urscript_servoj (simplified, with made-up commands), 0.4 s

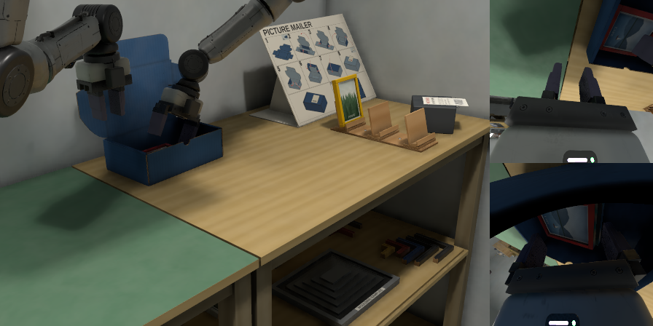R joints 36 36 -95 86 68 -32 42, 336 -114 67, -5 49 -87, 9 -86 -50, 94. L joints 7 22 -55 114 19 -100 64, 279 74 179, 0 -1 -100, 9 -100 0, 32. Torso joints 670. Base. Camera -703 603 488, 68 -63 -37, -68 -73 -2
right: servoj([0.6361, 0.6301, -1.6502, 1.5083, 1.1926, -0.5576, 0.7364])
right: rq_move(0)
left: servoj([0.1292, 0.3789, -0.9610, 1.9928, 0.3303, -1.7381, 1.1218])
left: rq_move(167)
set_torso([0.670])
set_base([0.000, 0.000, 0.0000])

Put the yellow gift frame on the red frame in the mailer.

right: servoj([0.7789, 0.7892, -1.7088, 1.7276, 1.2818, -0.6922, 0.5470])
right: rq_move(145)
left: servoj([0.1285, 0.3792, -0.9612, 1.9939, 0.3301, -1.7387, 1.1222])
